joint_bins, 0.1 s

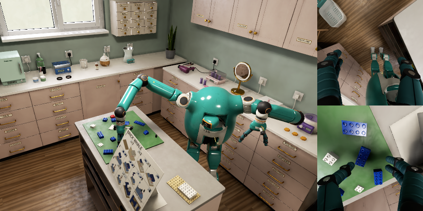R joints 42 121 -64 91 124 -60 -29, 295 -640 84, 4 2 -100, 99 15 5, 72, tips 0 -45 145, 12 44 146, -12 44 146. L joints 99 66 -50 111 -70 110 -18, 399 184 266, 0 -1 -100, 0 -100 1, 126, tips 0 75 145, 12 -74 147, -12 -74 147. Torso joints 467. Base. Camera 1511 -339 1105, -86 -4 -50, -8 100 5

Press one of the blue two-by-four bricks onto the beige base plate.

131 113 133 99 123 115 116 147 128 128 128 128 128 128 128 128 128 128 128 128 128 128 128 128 255 128 128 128 128 128 128 128 128 128 128 128 128 128
